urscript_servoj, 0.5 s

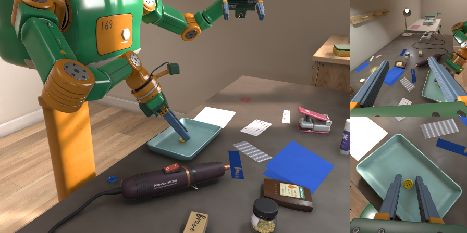R joints 61 28 -99 130 -158 75 69, 315 26 28, 45 39 -80, 65 -76 -1, 28. L joints 22 59 21 89 -54 91 -50, 377 231 303, 40 -89 -22, -91 -41 0, 80. Torso joints 730. Camera 677 -622 398, -47 79 -40, 86 51 0
servoj([1.0563, 0.4830, -1.7339, 2.2759, -2.7636, 1.3062, 1.2071]) # right
rq_move(167) # right
servoj([0.3915, 1.0311, 0.3675, 1.5552, -0.9507, 1.5892, -0.8677]) # left
rq_move(0) # left
set_torso([0.730])

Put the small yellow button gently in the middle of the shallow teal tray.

servoj([1.2678, 0.4042, -1.4920, 2.3214, -2.3840, 1.4681, 1.1692]) # right
rq_move(39) # right
